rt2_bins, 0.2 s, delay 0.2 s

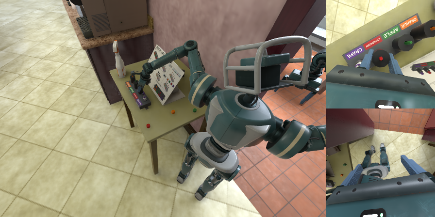R 279 -141 359, -1 0 -100, 0 -100 0, 110. L -17 670 94, -19 32 -93, 87 49 -1, 42. Base. Camera -536 -18 907, 47 41 -78, 66 -75 1

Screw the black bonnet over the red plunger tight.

0 128 128 128 128 128 128 0 128 128 128 128 128 128 123 128 128 128
